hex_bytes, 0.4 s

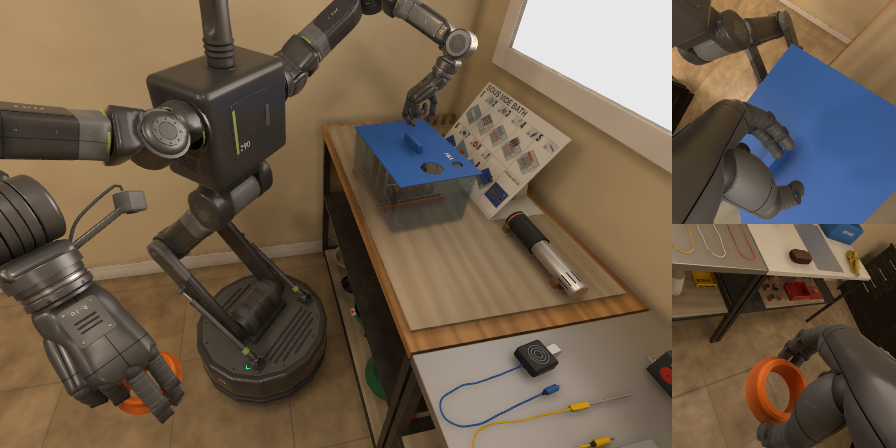R -206 424 199, 0 100 0, 78 0 -63, 67, tips 14 6 124, 23 88 125, 6 88 125, -10 43 56, -22 42 51. L 271 469 1019, 21 98 0, 98 -21 3, 32, tips 14 -24 124, 23 -70 125, 6 -70 125, -10 -40 66, -22 -39 59. Base. Camera 719, 2 66 75, 100 -4 0

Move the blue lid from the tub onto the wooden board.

8058027FF80080080073B800800800800800800800800800800800800800800800803807806800800800AB28008008008008008008008008008008008008008008008CA94C689
